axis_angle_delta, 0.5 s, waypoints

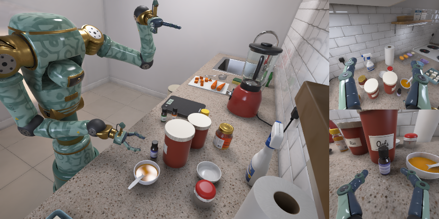R 397 19 56, 92 32 -22, 32 -95 0, 52, tips 0 -31 96, 0 31 97. L 383 180 433, 87 -48 -12, -49 -87 -10, 83, tips 0 50 96, 0 -49 97. Camera 664 -379 520, -35 76 -54, 88 47 9

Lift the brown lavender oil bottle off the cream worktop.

right position: 4.5 1.5 -2.2; gripper: 5.2; thumb: 0.0 0.0 0.0; index: 0.0 0.0 0.0
left position: 0.0 0.0 0.0; rotation: 0.69 -0.72 -0.06 0.1
